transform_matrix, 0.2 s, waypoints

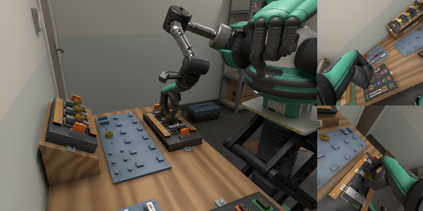R 429 -127 73, 1 -2 -100, 16 -99 2, 19, tips 14 29 124, 24 63 125, 6 63 125, -10 43 56, -22 42 51. L 431 243 306, 0 0 -100, -100 1 0, 0, tips 21 -44 81, 17 -48 125, 6 -43 74, -10 -40 66, -22 -38 60. Base. Camera 736 500 387, -36 -85 -38, -92 39 0
right matrix: 0.987 0.163 0.005 0.429 0.163 -0.987 -0.015 -0.127 0.003 0.016 -1.000 0.073; gripper: 0.019; thumb: 0.014 0.029 0.124; index: 0.024 0.063 0.125; middle: 0.006 0.063 0.125; ring: -0.010 0.043 0.056; little: -0.022 0.042 0.051
left matrix: -0.014 -1.000 0.004 0.431 -1.000 0.014 0.000 0.243 0.000 -0.004 -1.000 0.306; gripper: 0.000; thumb: 0.021 -0.044 0.081; index: 0.017 -0.048 0.125; middle: 0.006 -0.043 0.074; ring: -0.010 -0.040 0.066; little: -0.022 -0.038 0.060
base: 0.000 0.000 0.000

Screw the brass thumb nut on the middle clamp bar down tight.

right matrix: 0.942 0.335 0.000 0.430 0.335 -0.942 -0.009 -0.127 -0.003 0.009 -1.000 0.072; gripper: 0.017; thumb: 0.014 0.028 0.124; index: 0.024 0.064 0.125; middle: 0.006 0.064 0.125; ring: -0.010 0.044 0.056; little: -0.021 0.041 0.051
left matrix: -0.022 -1.000 0.006 0.431 -1.000 0.022 -0.005 0.242 0.004 -0.006 -1.000 0.306; thumb: 0.021 -0.044 0.080
base: 0.000 0.001 0.000
